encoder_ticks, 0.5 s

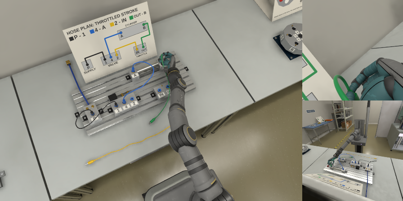R joints -6 79 -43 57 -8 -24 128, 776 -152 946, 86 40 -32, 42 -91 0, 0, tips 15 32 89, 16 43 91, 5 37 53. Torso joints 581. Camera 191 247 2048, 32 -21 -92, -44 -89 4
1980,2944,1564,2691,1961,1771,3503,0,15,32,89,16,43,91,5,37,53,581

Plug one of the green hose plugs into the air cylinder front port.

1974,2952,1552,2692,1966,1766,3517,18,14,19,91,14,60,91,5,37,60,584
